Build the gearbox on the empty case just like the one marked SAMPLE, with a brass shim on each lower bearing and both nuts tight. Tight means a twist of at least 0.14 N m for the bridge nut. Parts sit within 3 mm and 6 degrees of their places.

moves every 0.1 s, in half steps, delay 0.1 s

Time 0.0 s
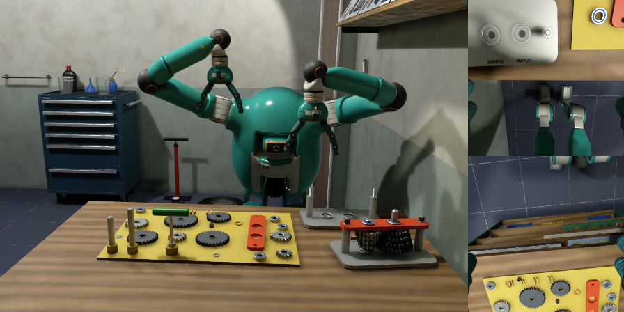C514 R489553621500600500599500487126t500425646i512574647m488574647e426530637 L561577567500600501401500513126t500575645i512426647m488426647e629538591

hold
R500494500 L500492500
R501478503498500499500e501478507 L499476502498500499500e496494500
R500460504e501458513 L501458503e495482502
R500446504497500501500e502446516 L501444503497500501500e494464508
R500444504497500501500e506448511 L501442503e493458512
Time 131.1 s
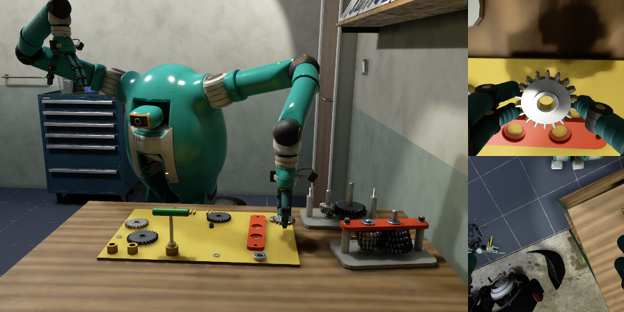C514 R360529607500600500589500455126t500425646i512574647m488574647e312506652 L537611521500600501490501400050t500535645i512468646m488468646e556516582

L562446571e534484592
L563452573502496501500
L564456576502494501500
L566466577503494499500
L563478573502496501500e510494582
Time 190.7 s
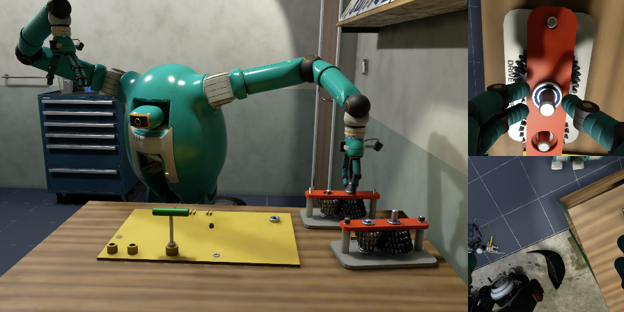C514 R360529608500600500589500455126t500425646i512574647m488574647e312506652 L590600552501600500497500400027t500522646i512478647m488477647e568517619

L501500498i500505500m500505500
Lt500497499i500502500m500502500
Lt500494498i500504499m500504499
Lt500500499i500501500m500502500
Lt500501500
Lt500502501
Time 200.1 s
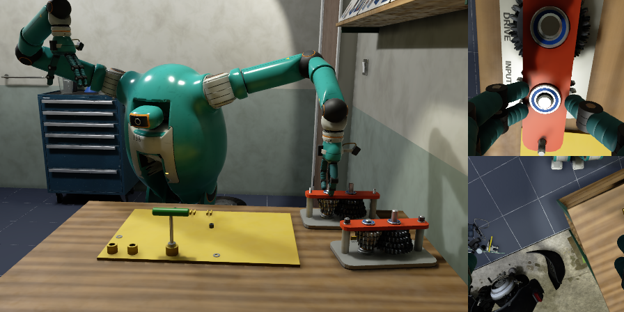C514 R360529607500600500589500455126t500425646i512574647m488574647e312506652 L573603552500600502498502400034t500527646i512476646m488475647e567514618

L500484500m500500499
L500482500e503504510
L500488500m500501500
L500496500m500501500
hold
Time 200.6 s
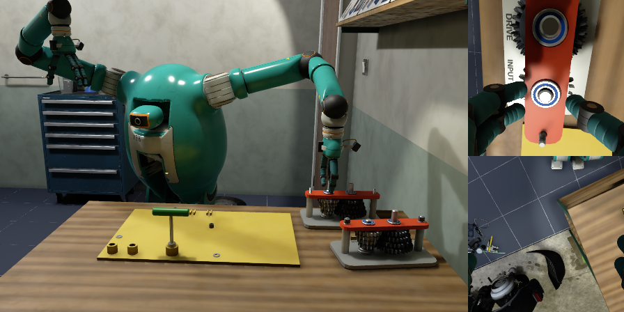C514 R360529607500600500589500455126t500425646i512574647m488574647e312506652 L573600552500600502498502400036t500527646i512475646m488473647e567514620

hold
Lt500502501i500497501m500498501
Lt500514503i500486503m500487503
Lt500531504i500469504m500470504
Lt500537500i500459500m500461500
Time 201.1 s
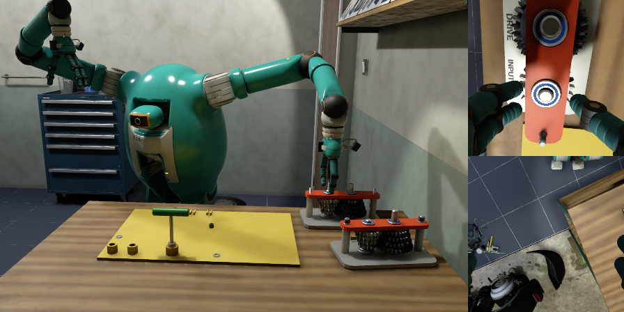C514 R360529607500600500589500455126t500425646i512574647m488574647e312506652 L573600552500600502498502400052t500536648i512466649m488466649e567514620

Lt500531497i500466497m500466497
Lt500520496m500480496
Lt500510497
hold
Li500499499m500499499
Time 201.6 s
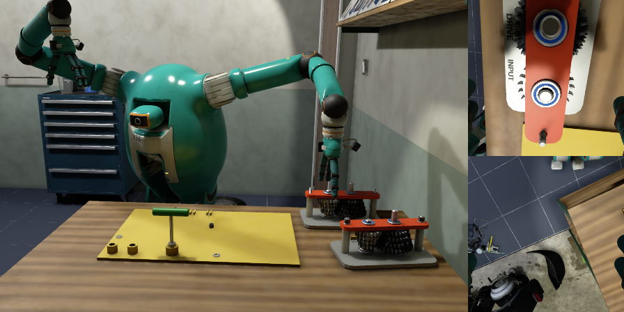C514 R360529607500600500589500455126t500425646i512574647m488574647e312506652 L573600552500600502498502400126t500574646i512427647m488427647e567514620

L493492497
L476480495
L449476488t500491500i500508500m500508500
L421486482t500488500i500512500m500512500
L403498477t500489500i500511500m500511500
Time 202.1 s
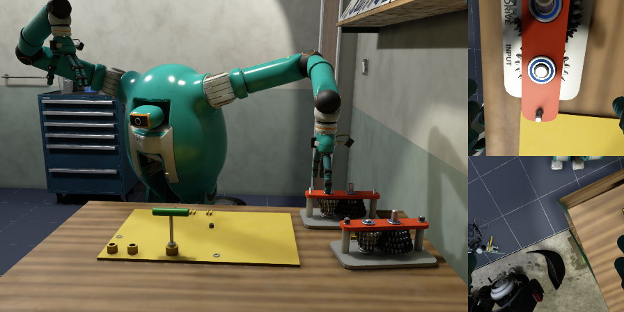C514 R360529607500600500589500455126t500425646i512574647m488574647e312506652 L565596550500600502498502400121t500570646i512432647m488431647e567513619

L398504475t500492499i500511499m500510499e497504460
L398510475t500493500i500511500m500511500
L398512475499502502500t500494500i500511500m500511500
L398514475t500494500i500512499m500512500
L398514475t500493500i500512495m500511496
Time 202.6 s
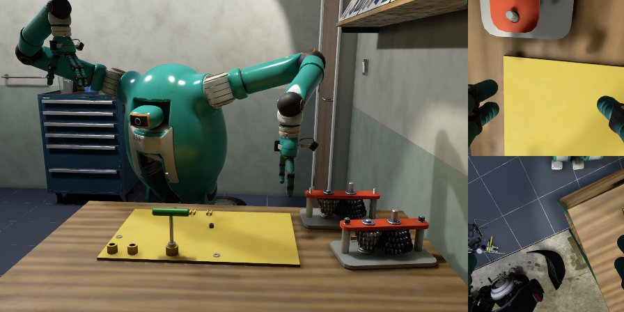C514 R360529607500600500589500455126t500425646i512574647m488574647e312506652 L538598544500600502497502400090t500557646i512449647m488449647e565513608

L398512475t500492500i500512490m500511492
L398512475t500492500i500513486m500513485
L398514475t500491496i500511489m500512487
L397514477t500491492i500510493m500511492
L397512477498502499500t500491490i500510498m500510498
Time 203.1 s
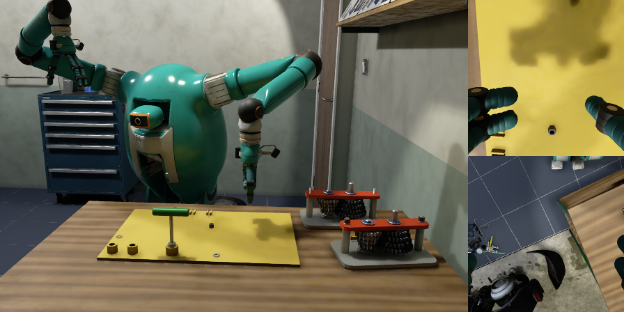C514 R360529607500600500589501455126t500425646i512574647m488574647e312506652 L510602537500600503497503400057t500544644i512470632m488470632e558514587

L398512475496502500500t500488488i500511500m500511500
L398514475t500489491i500505500m500505500e441506424
L397514477497500501500t500492495i500505500m500505500
L397512477t500494499
L397514477t500495500i500502500
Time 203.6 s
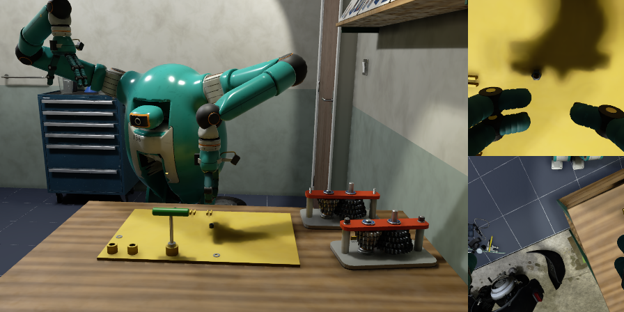C514 R360529607500600500589501455126t500425646i512574647m488574647e312506652 L482606531500600500496500400030t500528630i512481631m488480631e543516566

L398512475t500494500
L397512477t500496499i500501499m500502499
L399514478t500497500i500500499m500500499e411512453
L397514477t500499499i500501499m500501499
L399514478t500497498i500502499m500502499
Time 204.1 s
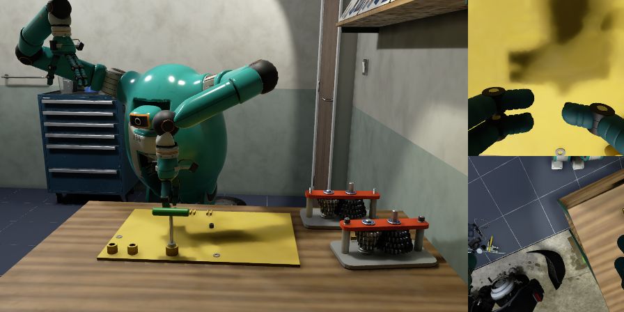C514 R360529607500600500589501455126t500425646i512574647m488574647e312506652 L454610524500600501496501400022t500522630i512482630m488482630e520520550

L399518478499502502500t500499499i500500501m500501500
L403526477t500497500i500501500m500501500
L407534479t500499501i500499501m500498501
L424540484
L454542490
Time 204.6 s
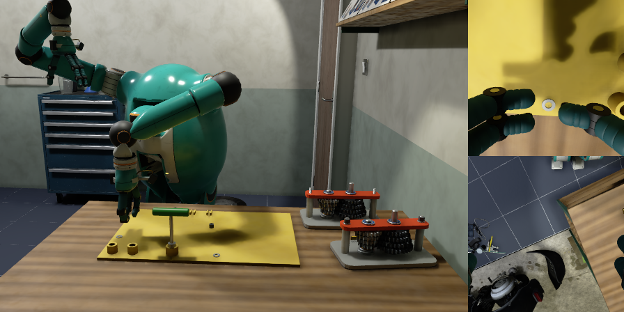C514 R360529607500600500589501455126t500425646i512574647m488574647e312506652 L428617518500600501495501400019t500519629i512483630m488483630e495528542

L479532493
L494516498
hold
hold
hold
L499514502
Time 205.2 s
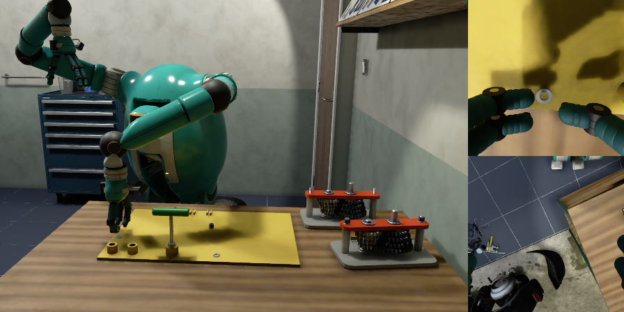C514 R360529607500600500589500455126t500425646i512574647m488574647e312506652 L424622517499600500495500400020t500519629i512483631m488482631e487533542

L499526502
L499530502
L499522502
L499514502
hold
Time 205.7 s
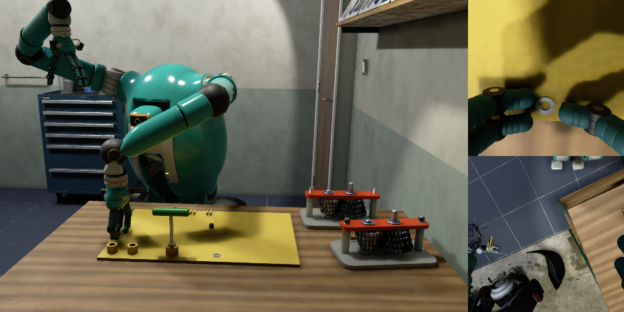C514 R360529607500600500589500455126t500425646i512574647m488574647e312506652 L424628518500600500495500400020t500519629i512483631m488482631e486537542

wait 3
L500502500
L500504500
L500506500
hold
hold
Lt500495500i500504500m500505500
hold
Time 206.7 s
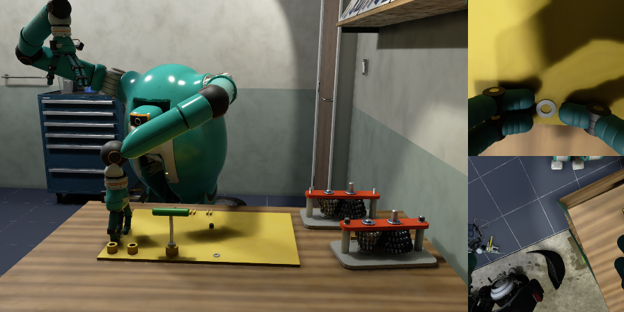C514 R360529607500600500589500455126t500425646i512574647m488574647e312506652 L423629518499600500495500400019t500519629i512483630m488482630e486537542

L501504498i500504501
Lt500497501i500504501m500504501
Li500504501m500504501
Lt500497501i500504501m500504501
Lt500499500i500502500m500502500
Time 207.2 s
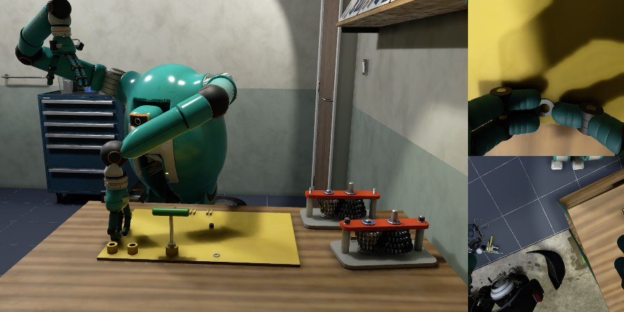C514 R360529607500600500589500455126t500425646i512574647m488574647e312506652 L423629518499600500495500400008t500513629i512488630m488488630e486537542

L501504498t500499499i500501499m500501499
Lt500498497i500502498m500502498
L501502498t500498498
Lt500497498i500503499m500503499
hold
hold
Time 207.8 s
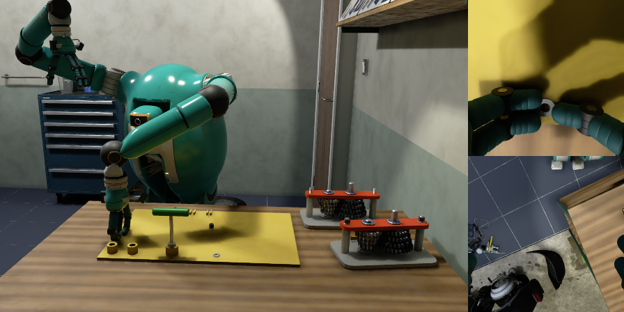C514 R360529607500600500589500455126t500425646i512574647m488574647e312506652 L423629518499600500495500400007t500513629i512489630m488489630e486537542

L500490500
L504480502
L524464505
L550454510
L576456514
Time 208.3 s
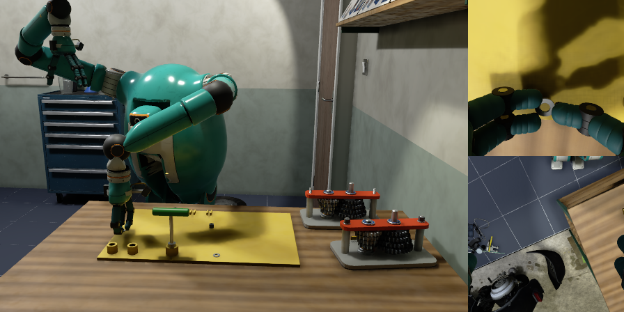C514 R360529607500600500589500455126t500425646i512574647m488574647e312506652 L427623518499600500495500400007t500513629i512489630m488489631e489534542

L595466517
L605474517
L607478518
L606482520
L606482520
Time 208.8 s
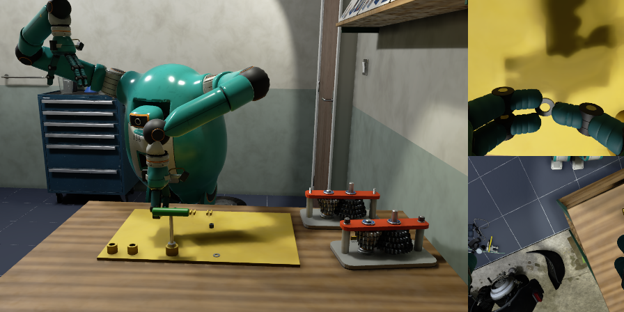C514 R360529607500600500589500455126t500425646i512574647m488574647e312506652 L453614523499600500495500400007t500513629i512489630m488489631e514525547

L606482520501500498500
L606482520e583472556
L607482518
L605480517
L606484520
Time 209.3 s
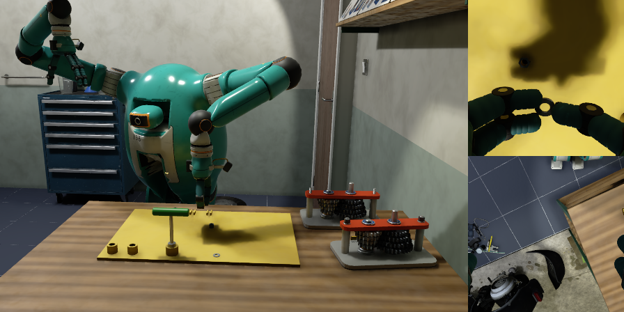C514 R360529607500600500589500455126t500425646i512574647m488574647e312505652 L482609528499600500495500400007t500513629i512489630m488489631e538518561

L606482520501498498500
L608482521
L606482520
L606482520
L608480521
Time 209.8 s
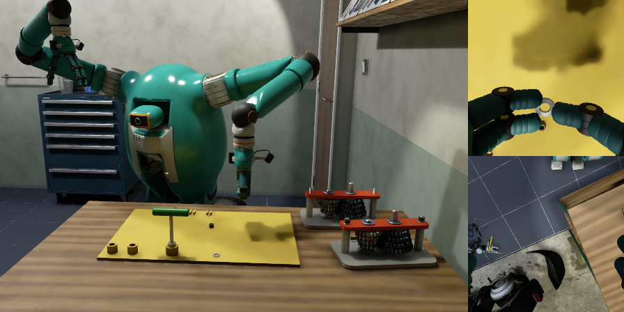C514 R360529607500600500589500455126t500425646i512574647m488574647e312506652 L511604534500600500496500400007t500513629i512489630m488489631e556515582

L606480520e533494578
L606482520e526498573
L605482519e520498567
L606480520e515496563
L606482520e512498555
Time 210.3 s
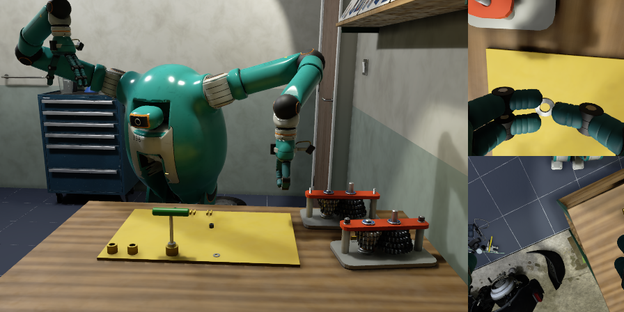C514 R360529607500600500589500455126t500425646i512574647m488574647e312506652 L540599539500600499496499400007t500513629i512489631m488489631e564513602

L606482522e509498547
L605480519e507498542
L606482520501498498500e504500532
L606482520e503504525
L606482520
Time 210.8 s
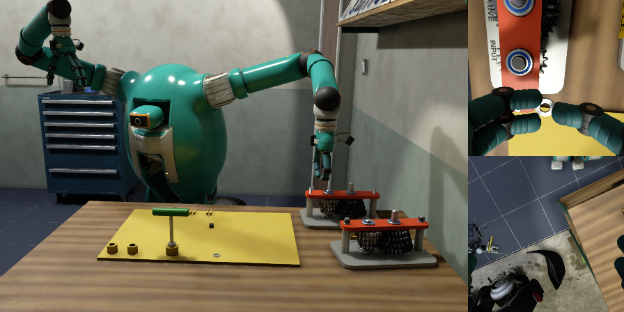C514 R360529607500600500589500455126t500425646i512574647m488574647e312506652 L569593545500600500497500400007t500513629i512489630m488489631e566512615

L606488520500500500500
L606496520t500497499m500503498
L601514518e503514486
L589532515e503520477
L561544510e502518475
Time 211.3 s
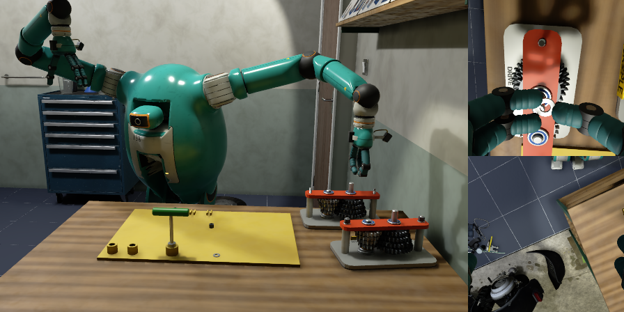C514 R360529607500600500589500455126t500425646i512574647m488574647e312506652 L597593550500600500497500400007t500514630i512489630m488489630e567514616

L530544506
L508526501
L502510501
hold
hold
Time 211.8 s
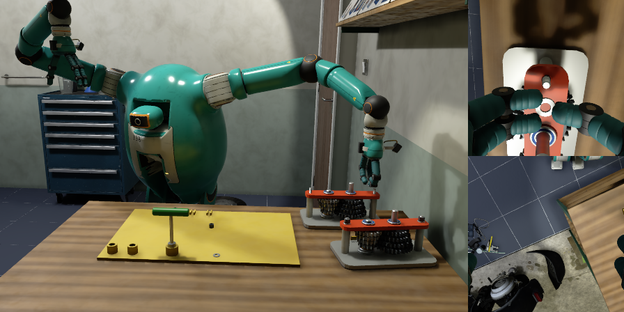C514 R360529607500600500589500455126t500425646i512574647m488574647e312506652 L603601551500600500497500400007t500514630i512489630m488489630e567517611

L512502498
L522504498
L520508498
L512510498
L504510500
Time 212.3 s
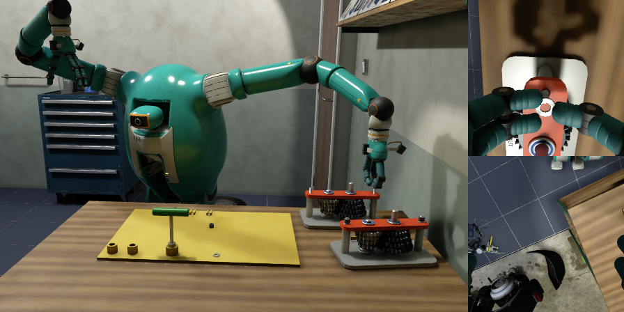C514 R360529607500600500589500455126t500425646i512574647m488574647e312506652 L607602551500600500497500400007t500514630i512489630m488489630e567518609

L502510501
L500512500
L500512500
L500514500
L500514500t500498499m500502499
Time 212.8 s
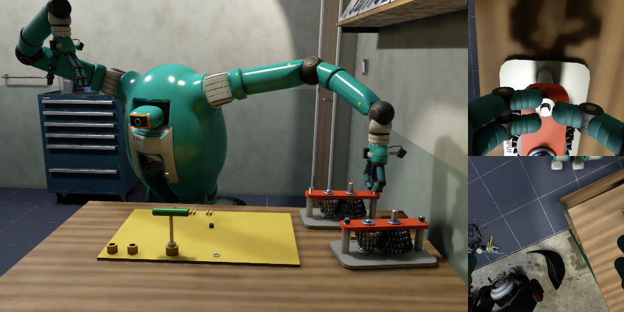C514 R360529607500600500589500455126t500425646i512574647m488574647e312506652 L607605551500600500497500400007t500514630i512489630m488489630e567519607

L500510500t500499500i500501500m500501500
Lt500501500i500499500m500499500
Lt500502500i500497500m500497500
Lt500504500i500496500m500496500
Lt500505500i500494500m500494500
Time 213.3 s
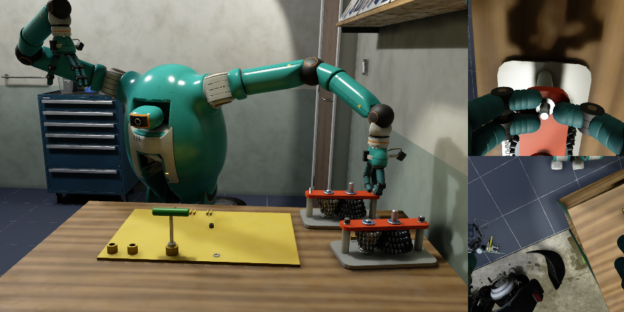C514 R360529607500600500589500455126t500425646i512574647m488574647e312506652 L607607551500600500497500400010t500515630i512488630m488488630e567519606

hold
hold
hold
Li500499500
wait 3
L500474500
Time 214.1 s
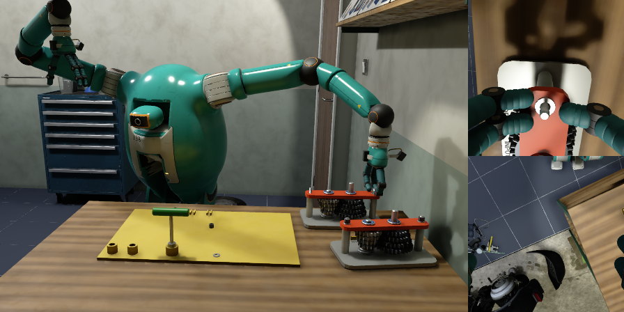C514 R360529607500600500589500455126t500425646i512574647m488574647e312506652 L607607551500600500497500400020t500519630i512482631m488482630e567519606

L494446498
L472430489e502484527
L446430473e500484522
L424456460e497486507
L407486453e496490490
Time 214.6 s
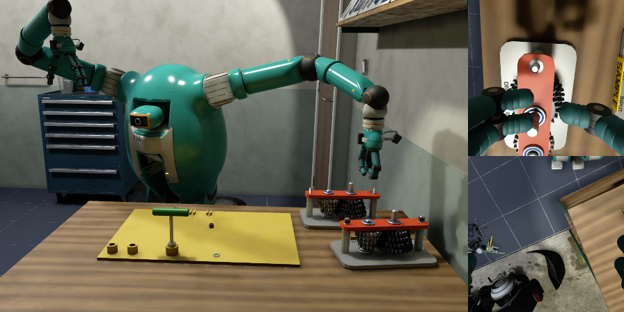C514 R360529608500600500589500455126t500425646i512574647m488574647e312506652 L599592547501600499497499400020t500519630i512482631m488482630e567516611

L402508449e495494476
L400520448e494498467
L402524449
L402526449
L404528450
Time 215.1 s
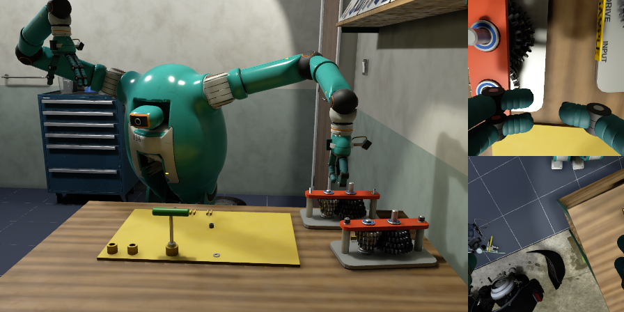C514 R360529607500600500589500455126t500425646i512574647m488574647e312506652 L573596533501600500497500400020t500519630i512482631m488482630e565514605

L402528449500502500500
L402526449
L402526449
L403526451499500502500
L403526451
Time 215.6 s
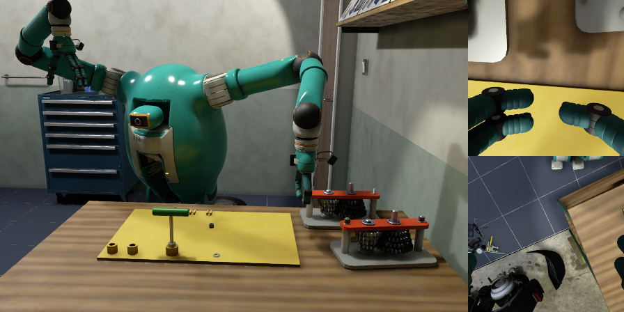C514 R360529607500600500589500455126t500425646i512574647m488574647e312506652 L546603520501600500496500400020t500519630i512482631m488482630e559515588

L402526449
L402528449
L402528449e444510427
L401526451
L402526449
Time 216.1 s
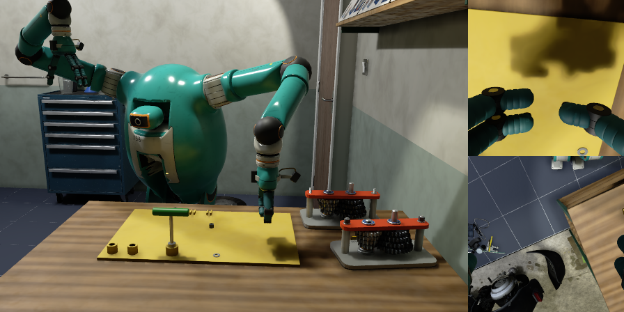C514 R360530607500600500589501455126t500425646i512574647m488574647e312506652 L520611506500600500496500400020t500519630i512482631m488482630e547518569

L405528452500502500500
L405532452
L411534455
L430534465
L453530477
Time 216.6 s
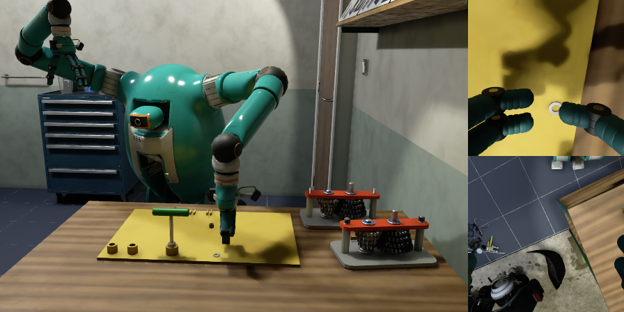C514 R360529607500600500589500455126t500425646i512574647m488574647e312506652 L495620493500600501495501400020t500519630i512482631m488482630e528525552

L479518489497500501500
hold
L500500500
hold
L500502500
L502512501
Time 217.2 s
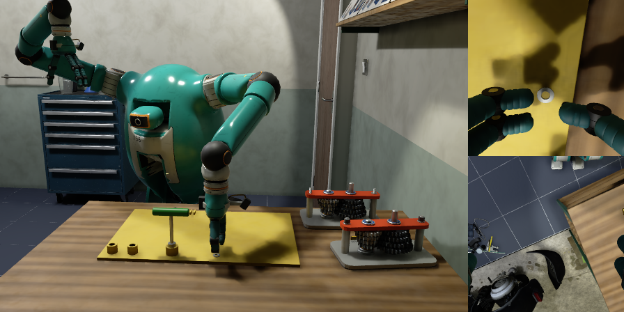C514 R360529607500600500589500455126t500425646i512574647m488574647e312506652 L491623491500600500495500400020t500519630i512482631m488482630e522528549

L503524499
L501528498
L500522500
L500512500
hold
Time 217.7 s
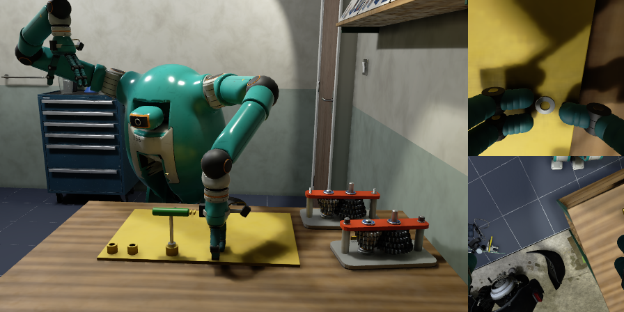C514 R360529607500600500589500455126t500425646i512574647m488574647e312506652 L491628491500600500495500400020t500519630i512482631m488482630e521531548

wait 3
L502504501
hold
L502506501
hold
hold
L500504500t500495500i500505500m500504500
hold
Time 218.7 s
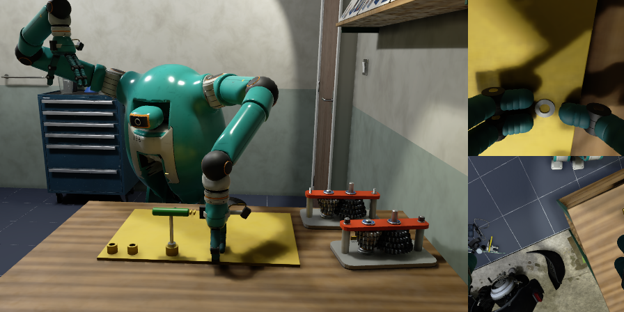C514 R360529607500600500589500455126t500425646i512574647m488574647e312506652 L491629491500600500495500400020t500519629i512482630m488482630e521532548

Lm500504500
Lt500497501i500504501m500504501
Li500504501m500504501
Lt500497500i500504500m500504500
L501504503t500501500i500501500m500500501
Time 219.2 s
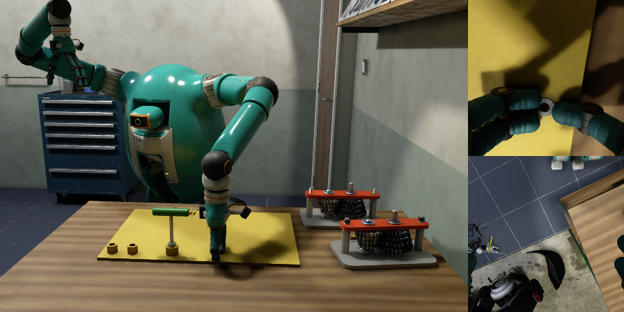C514 R360529608500600500589500455126t500425646i512574647m488574647e312506652 L491628491500600500496500400008t500514630i512489631m488488631e521532548

Lt500499498i500501499m500501499
Lt500497498i500502499m500502499
L500502500i500501499
Li500502499
hold
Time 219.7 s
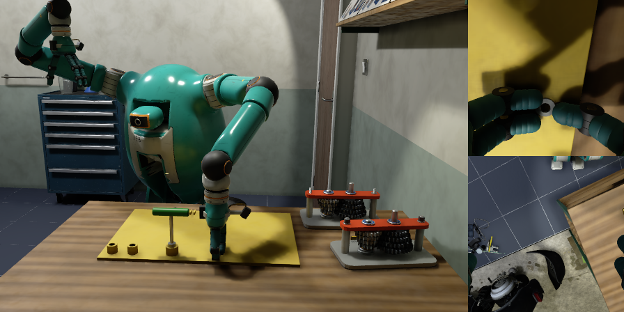C514 R360529607500600500589500455126t500425646i512574647m488574647e312506652 L491629491500600500495500400008t500514629i512489630m488489630e521532548

hold
L500492500
L503480503
L516462513
L531452530
L552452547t500498499i500501500
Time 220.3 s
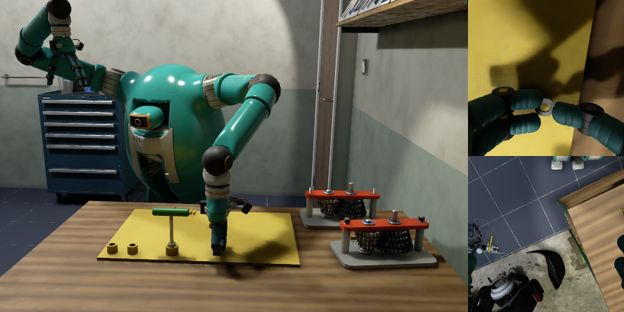C514 R360529607500600500589500455126t500425646i512574647m488574647e312506652 L492624492500600500495500400008t500514629i512489630m488488631e523529550

L567458562
L575466570
L575470570502498501500
L576472572i500502499
L574472572t500497499
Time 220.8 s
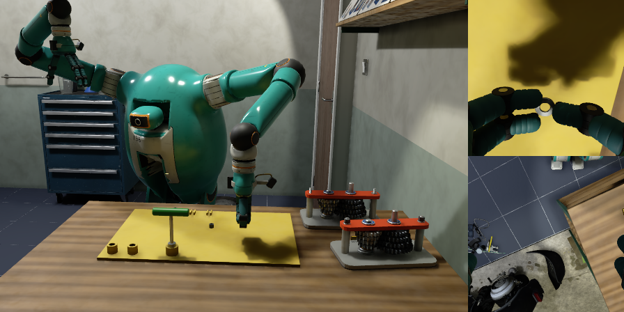C514 R360529607500600500589500455126t500425646i512574647m488574647e312506652 L510613509500600499496499400008t500514629i512489631m488488631e544519565

L574474572
L576476572503500499500m500503499
L577476571t500497498
L577474571m500503498e543494596
L576474572e537498600
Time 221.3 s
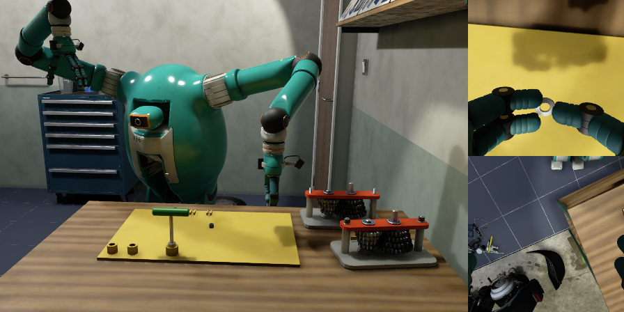C514 R360529607500600500589500455126t500425646i512574647m488574647e312506652 L530606528500600500496500400008t500514630i512489631m488488631e559515588

L575476574502498501500e531500599
L576480572e521498595
L571484568e514498588
L558496554e506500565
L539504536
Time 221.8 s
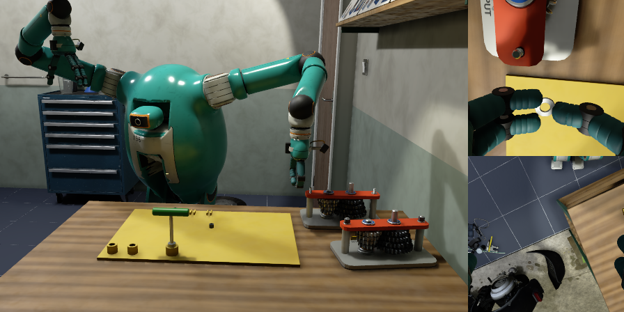C514 R360529607500600500589500455126t500425646i512574647m488574647e312506652 L550600548500600500497500400008t500514630i512489631m488488630e567514615

L518506518
L507502505
hold
hold
L512502498
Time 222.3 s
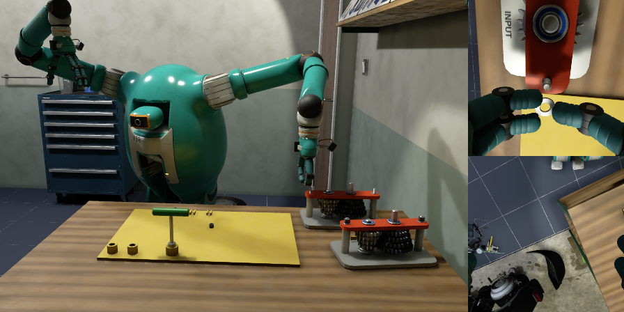C514 R360529607500600500589500455126t500425646i512574647m488574647e312506652 L555600552500600500497500400008t500514630i512489631m488488630e567514620

L520506498
L518510499
L509514499
L504512500
L501510498
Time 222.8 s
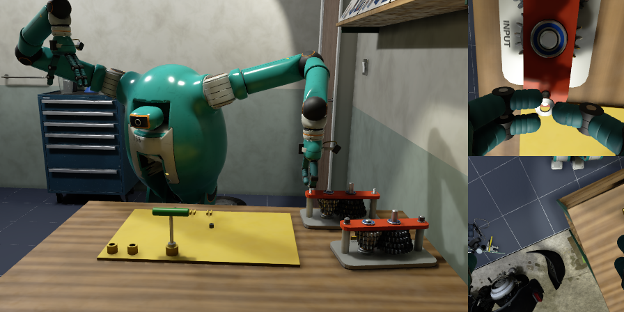C514 R360529607500600500589500455126t500425646i512574647m488574647e312506652 L559602552500600500497500400008t500514630i512489631m488488630e567514620

L500510500
L500512500
L500516500i500502499m500502500
L500516500t500498499
L500510500t500499500i500501500m500501500
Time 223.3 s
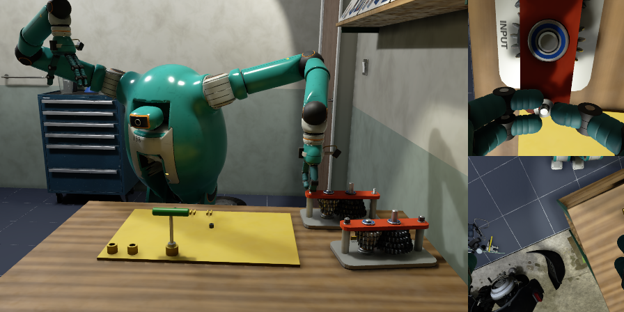C514 R360529607500600500589500455126t500425646i512574647m488574647e312506652 L559606552500600500497500400005t500513629i512490630m488490630e567514618

Lt500501500i500499500m500499500
Lt500502500i500497500m500497500
Lt500504500i500496500m500496500
Lt500505500i500493500m500494500
Lt500504500m500495500
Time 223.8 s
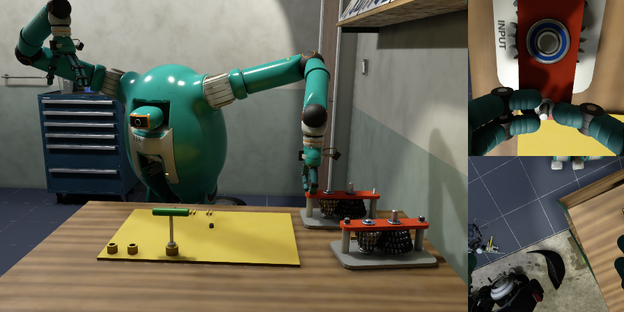C514 R360529607500600500589500455126t500425646i512574647m488574647e312506652 L559607552500600500497500400009t500515629i512488630m488488630e567514617

Lt500503500
hold
Lm500499500
L500498500
L500486500
L500472500e502504516
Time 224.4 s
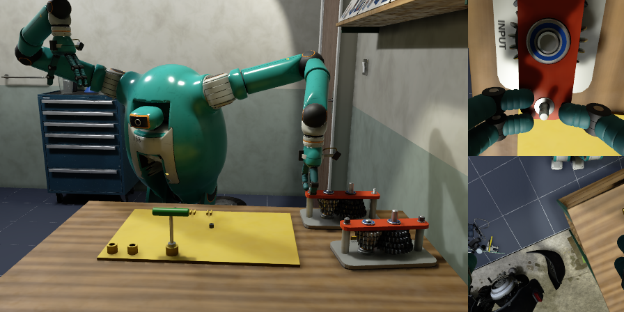C514 R360529607500600500589500455126t500425646i512574647m488574647e312506652 L559607552500600500497500400019t500519629i512482630m488482630e567514618

L499468502
L500472500
L500484500
L500494500
hold
